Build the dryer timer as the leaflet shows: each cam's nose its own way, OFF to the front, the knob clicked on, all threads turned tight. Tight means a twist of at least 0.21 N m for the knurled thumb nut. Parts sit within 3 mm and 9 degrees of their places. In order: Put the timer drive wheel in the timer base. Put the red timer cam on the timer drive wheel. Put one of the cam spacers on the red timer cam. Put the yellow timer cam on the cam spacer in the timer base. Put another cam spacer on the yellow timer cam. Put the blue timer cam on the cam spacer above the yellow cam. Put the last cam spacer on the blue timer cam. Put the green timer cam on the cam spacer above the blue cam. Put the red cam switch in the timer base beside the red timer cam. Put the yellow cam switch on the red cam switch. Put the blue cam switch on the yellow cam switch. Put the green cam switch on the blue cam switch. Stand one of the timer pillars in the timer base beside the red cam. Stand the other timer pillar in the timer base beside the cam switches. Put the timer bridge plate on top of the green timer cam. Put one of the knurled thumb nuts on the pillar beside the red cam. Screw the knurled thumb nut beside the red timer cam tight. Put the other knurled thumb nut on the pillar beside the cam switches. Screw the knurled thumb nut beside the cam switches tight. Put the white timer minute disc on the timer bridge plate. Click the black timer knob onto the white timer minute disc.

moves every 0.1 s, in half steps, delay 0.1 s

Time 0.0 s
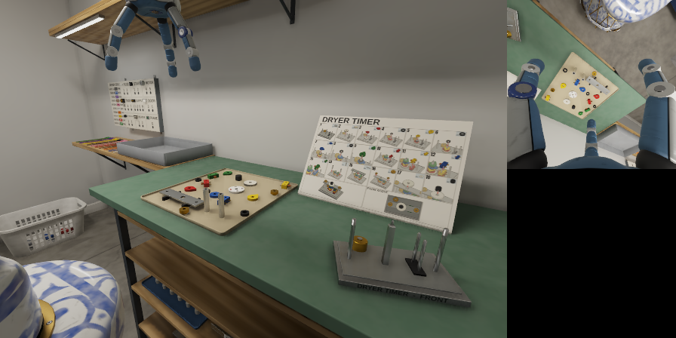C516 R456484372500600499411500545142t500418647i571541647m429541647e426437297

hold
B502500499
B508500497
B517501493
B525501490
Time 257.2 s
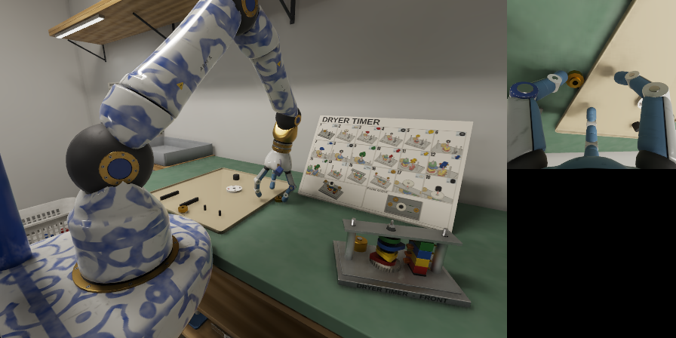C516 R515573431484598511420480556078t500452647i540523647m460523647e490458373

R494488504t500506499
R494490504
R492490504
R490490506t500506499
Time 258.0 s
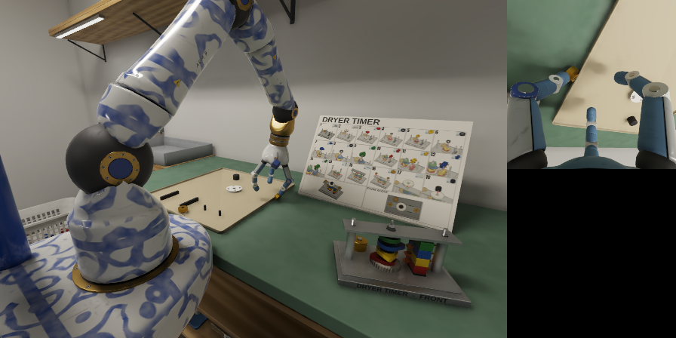C516 R513569433484598511420481556076t500454646i540523647m460523647e488456372

R494498504
Rt500503500
hold
Rt500502500
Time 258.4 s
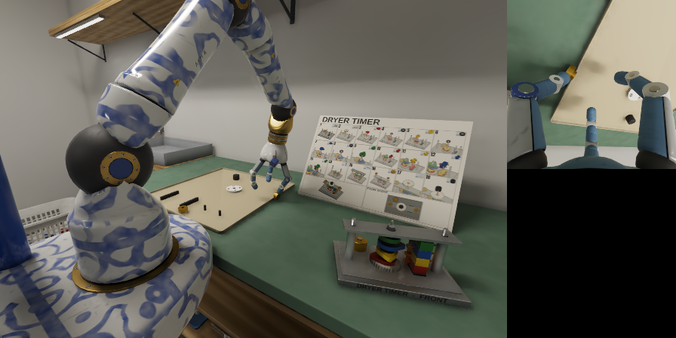C516 R512568433484598511420481556076t500455646i540523647m460523647e487456372

hold
R494500504t500501500
R490500506
R488498508
R486498508
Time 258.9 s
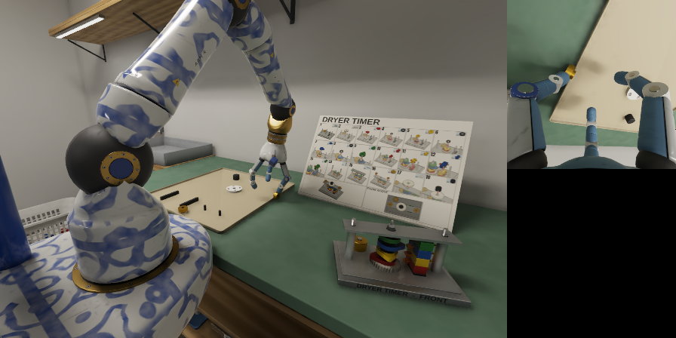C516 R511567434484598511420481557076t500454646i540523647m460523647e486456372

R486498508t500502501
R486498508
R486498510
R486500510
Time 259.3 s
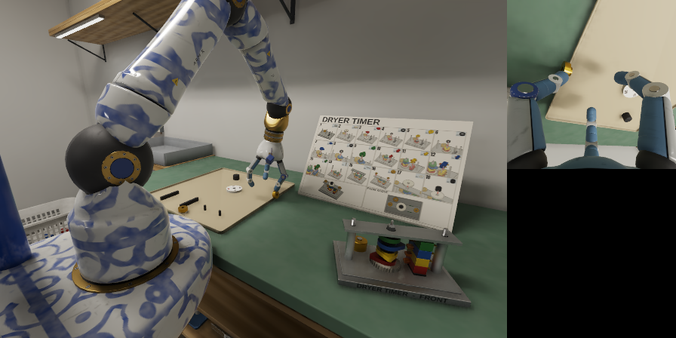C516 R509566435485598511420481556077t500453647i540523647m460523647e485455373

R488502508
R488500506t500499500
R488502508t500498499
R490502508
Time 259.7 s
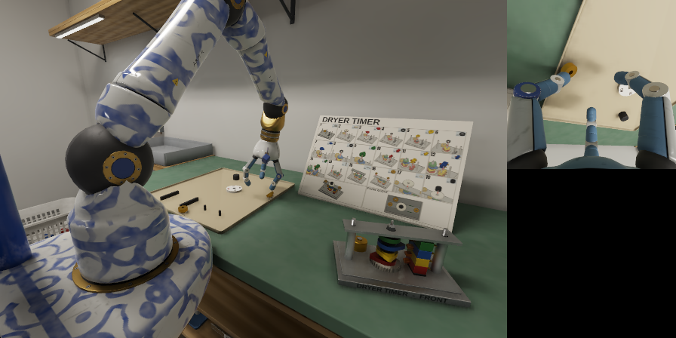C516 R506566438484598511420480556075t500456647i540523647m460523647e484455374

R494492506
R496480502t500499500
R498474500
R500474500
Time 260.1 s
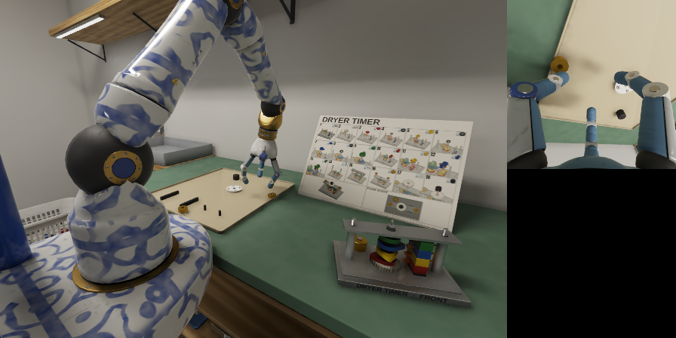C516 R504564439484598511420480556077t500454646i540523647m460523647e483454373

R500484500
hold
hold
R504512498
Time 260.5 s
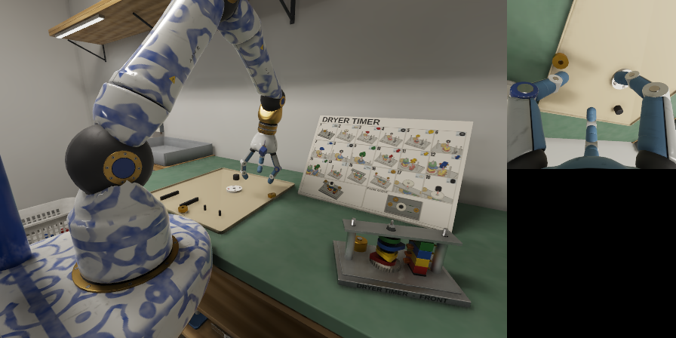C516 R504561439484598511420480556077t500454646i540523647m460523647e482453372

R508524496
R512532496
R512536496
R508530496
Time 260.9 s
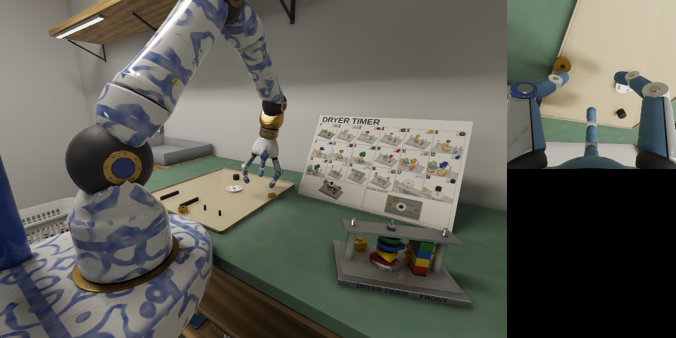C516 R506567438484598511420480556077t500454646i540523647m460523647e485456374

R502520498
R494508504
R486506508
R482506512500500502500
